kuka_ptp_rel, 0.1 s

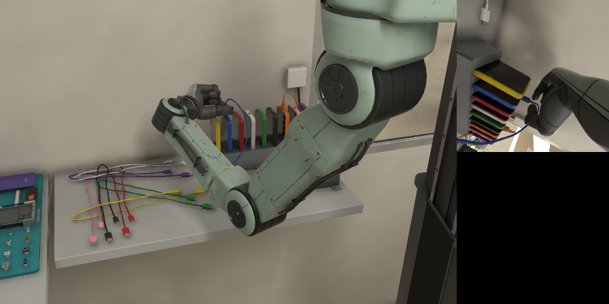R joints 56 30 79 -71 -66 -20, 255 -680 1039, -88 -43 -18, 44 -90 -2, 4, tips 23 40 128, 24 73 130, 8 53 84, -13 48 77. Torso joints 645. Camera 285 672 1612, -2 -88 -47, -100 2 -1

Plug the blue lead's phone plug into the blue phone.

PTP_REL {A1 -0.55, A2 0.25, A3 0.19, A4 -0.09, A5 -0.63, A6 -0.26}
GRIP(7.0)
SET_thumb({thumb_x -0.2, thumb_y 1.8, thumb_z 0.1})
SET_index({index_x 0.2, index_y -2.3, index_z -0.1})
